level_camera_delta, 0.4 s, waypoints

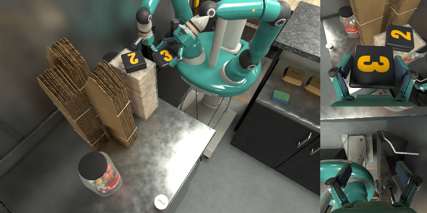R -98 857 905, 0 100 0, -81 0 58, 96. L -4 629 641, -71 59 -38, -47 0 88, 89. Camera 1049, -3 84 54, 100 3 0

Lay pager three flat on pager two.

R500500500500500500500 L430495545500514500491
